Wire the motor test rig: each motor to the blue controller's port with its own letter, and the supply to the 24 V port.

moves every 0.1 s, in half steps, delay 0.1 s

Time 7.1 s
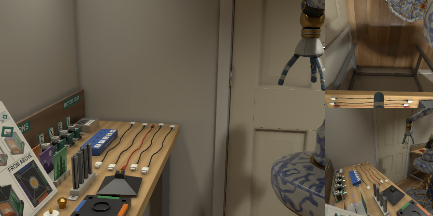C514 R623561575500600501438501422142t500418647i571541647m429541647e631479496

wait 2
R500502500e500490502
Re497478506
Re497470508
Re497466510
Re496462512
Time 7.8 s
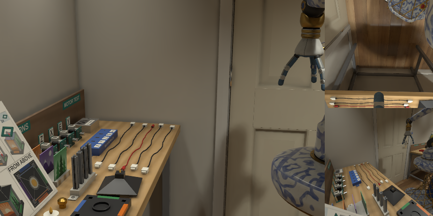C514 R623561575500600501438501422142t500418647i571541647m429541647e630473497

Re496462512
R500498498e496466512
Re497472510
hold
Re497490504
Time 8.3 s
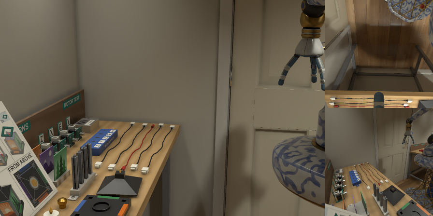C514 R623561575500600501438501422142t500418647i571541647m429541647e629465500

hold
hold
hold
hold
R490504503502500498500t500503500i497499500m503499500
R475508507507500495500t500509500i493496500m507496500
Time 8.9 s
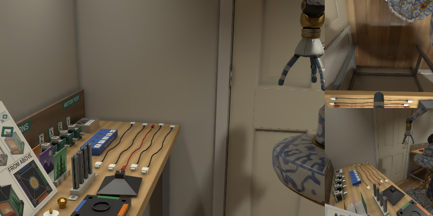C514 R623561575500600501438501422142t500418647i571541647m429541647e629465500

R460516509512500489500t500512500i490494500m510494500
R448522511518500484500t500510500i491494500m509494500
R435526515525500477500t500508500i491495500m509495500
R427530516532500472500t500506500i491495500m509495500
R421534515536500471500t500505500i491495500m509495500
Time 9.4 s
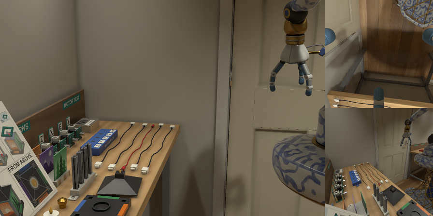C514 R611565578512598514439519423119t500432647i559534647m442534647e627465502

R421532515538500473500t500505500i491495500m509495500
R423534518538500473500t500507500i491495500m509495500
R421534519536500473500t500508500i491494500m509494500
R427530518531500478500t500508500i490494500m509494500
R439524516524500485500t500508500i490494500m510494500
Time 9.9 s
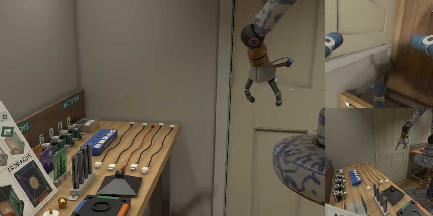C514 R588575584539579547451561438089t500443647i544525647m456525647e608468522

R458518510516500490500t500508500i490494500m510494500
R471514508509500493500t500508500i489494500m511494500
R485506504t500510500i489494500m511494500
R496500501502500500500t500512499i489494499m512494499
Rt500512499i488493499m512494499
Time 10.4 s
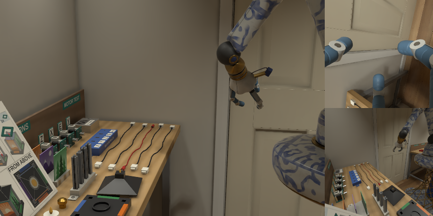C514 R580578586545571555456571445061t500455647i530517647m470517647e599472528

Rt500513500i489494500m511494500
Rt500512500i490494500m510494500
Rt500511500i496498500m504497500
R502500500t500512500i496498500m504497500
R502498500t500504500i498499499m502499499
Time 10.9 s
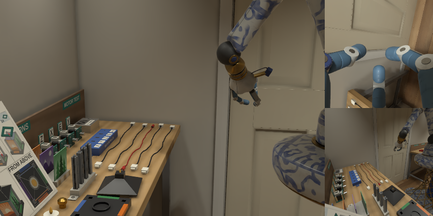C514 R580578586544571555456571445024t500475646i516509647m484509647e599472528

R502498500t500509496i485491493m515491493
Rt500502500i499499500m501499500
Rt500503501
hold
Rt500506497i493496496m507496496 B501499501
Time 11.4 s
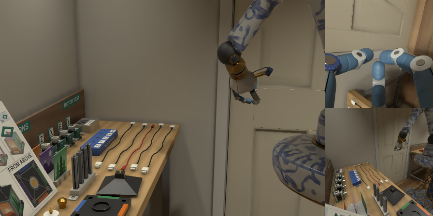C514 R580578586544571555456571445012t500483646i511506645m490506645e599472527

Rt500502500i501501500m499501500 B505497503
B510494507
Rt500498502 B515490512
B520487516
B525484519
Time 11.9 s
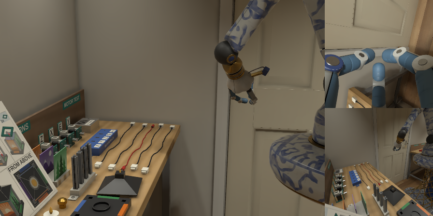C514 R576578590543571556457571444014t500485647i513507646m487507646e596472533

B529481522
B533479525
B537477527
B541475530
B543473532
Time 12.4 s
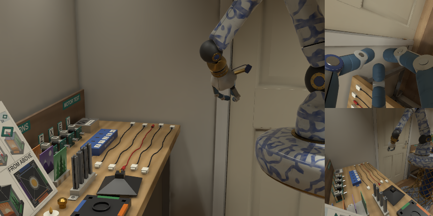C514 R562578602538571559462571441014t500485647i513508646m487507646e587472546

B545472534
B547471536
B548470536
B549469536
B549470536
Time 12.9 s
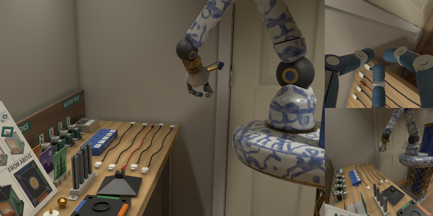C514 R538578618530571564470571436014t500485647i513508646m487507646e570472566

B548471536
B546472535
B544472533
B542474531
B539476529
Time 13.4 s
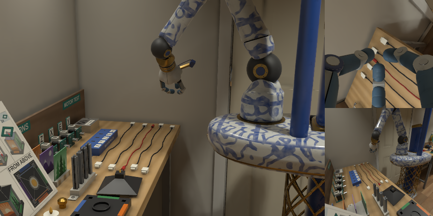C514 R512578632522571567478571433014t500485647i513508646m487507646e551472584

B535478527
B530480523
B526483520
B522486517
B518489513
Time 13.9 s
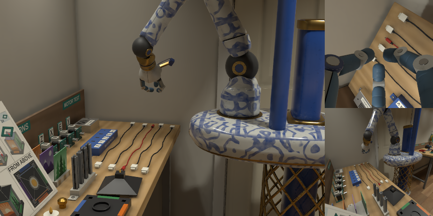C514 R492578640515571569485571431014t500485647i513508646m487507646e535472596

B513492509
B507495505
hold
hold
hold
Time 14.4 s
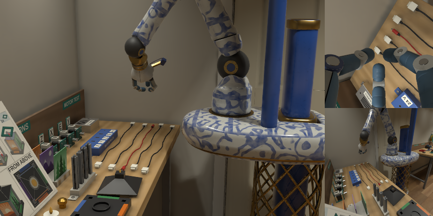C514 R485578642513571569487571430014t500485647i513508646m487507646e530472599

hold
R501510504
R503522510
R502538516
R503554525
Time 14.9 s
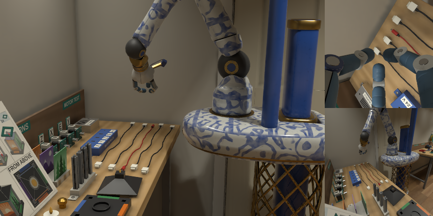C514 R485581643513571569487571430014t500485647i513508646m487507646e526474601

R505572533
R509586540
R508594542
R507592539
R505580535
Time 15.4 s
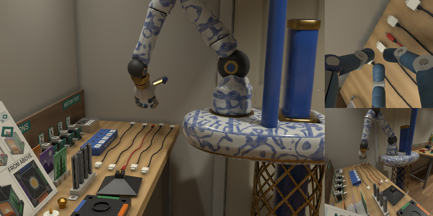C514 R487601652514571569487571431014t500485647i513508646m487507646e513483607

R506564529
R505542519
R502526512
R501514506
hold
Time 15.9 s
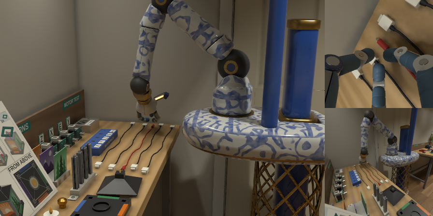C514 R488616659513571569487571431014t500485647i513508646m487507646e503494612

hold
hold
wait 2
R501504504500498500500
R505512509
R508522513500496500500
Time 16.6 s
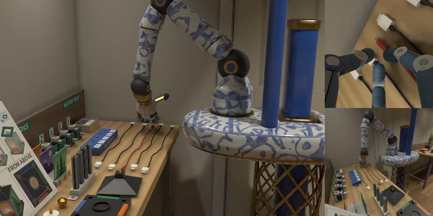C514 R488617660513571569487571430014t500485647i513508646m487507646e502495612

R508526513500494500500e490520517
R505524509
R503518505
R502514502
R500514500
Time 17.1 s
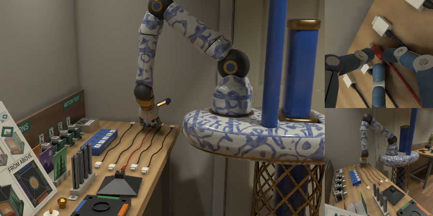C514 R490623662511571570490571430014t500485647i513508646m487507646e499500615

R500512500
R500510500
Ri500501501
hold
Rm499503502
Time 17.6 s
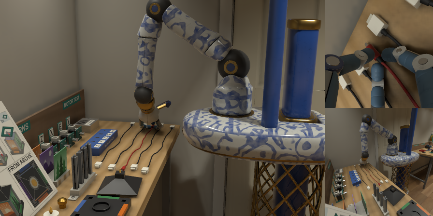C514 R490625662511571570489571430012t500485647i513505646m487505646e498502615

Ri501504502m499504502
hold
R502506502500500500500i501505502m499505502
R502510502i502505502m499506502
Ri502506502
Ri502507502m498508502
Ri502508503
Ri503509503m498509503
Rt500495500i490497497m510497497
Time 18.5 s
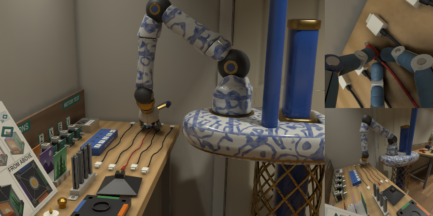C514 R490626662510571570489571430012t500485647i512504646m487504646e498502615

Ri479491486m522491486
Ri480492487m520492487
Rt500498500i485496491m515496491
Ri486499493m514500493
hold
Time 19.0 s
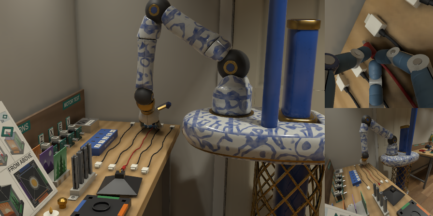C514 R490627662511571570489571430008t500479647i508499643m492499642e498503616

hold
hold
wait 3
R497496506
R496492512
R491482521
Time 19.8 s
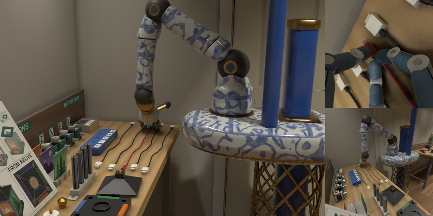C514 R490626663511571570489571430008t500479647i508500643m492499643e498502616

R486472526
R480460529493500505500
R474450527487502508500
R472448514474504515500
R469452504460506523500
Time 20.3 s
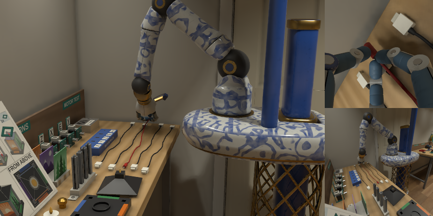C514 R485618669509574566487567427008t500479647i508500643m492499643e505495618

R468458496456508526500
R467460489454510524500
R462462481455512522500
R461464476455514522500
R456466468455518522500
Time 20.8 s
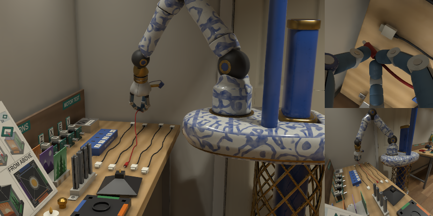C514 R475606666494595530468527409008t500479647i508500643m492499643e528483630

R451468459457524520500
R450474455459524521500
R450480453459524522500
R456484453458522524500
R460490456458518526500
